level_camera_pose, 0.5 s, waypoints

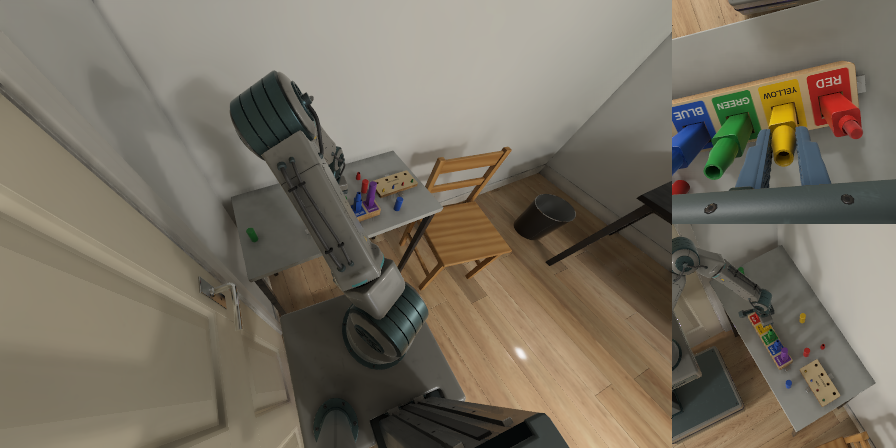R -19 666 544, 1 100 0, -97 1 -26, 21. Base. Head -19 55. Camera 774, 0 82 57, 100 0 0
R495666386501600500403501474021 B500500500 E500500

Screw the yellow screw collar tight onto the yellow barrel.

R496667386502600500402502479031
